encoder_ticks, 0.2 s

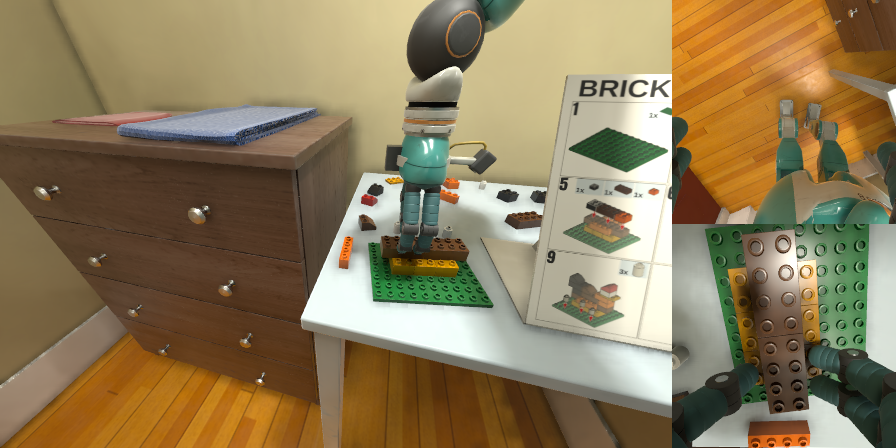R joints -47 132 25 128 -87 39 105, 287 -344 58, -4 3 -100, -60 80 5, 35, tips 0 -26 145, 12 25 146, -12 26 146. L joints 108 60 -49 114 -62 111 -4, 349 132 389, 0 0 -100, 0 -100 0, 126, tips 0 75 145, 12 -74 147, -12 -74 147. Torso joints 466. Base. Head -46 32. Camera 170 -64 257, 59 -61 -53, -72 -70 0
1514,3553,2333,3505,1059,2491,3243,35,0,-26,145,12,25,146,-12,26,146,3282,2734,1487,3340,1347,3315,2003,126,0,75,145,12,-74,147,-12,-74,147,466,0,0,2048,1527,2414

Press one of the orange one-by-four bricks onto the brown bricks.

1617,3455,2301,3526,1088,2594,3155,40,0,-29,145,12,27,147,-12,28,146,3282,2733,1486,3340,1347,3314,2004,126,0,75,145,12,-74,147,-12,-74,147,466,0,0,2048,1528,2414
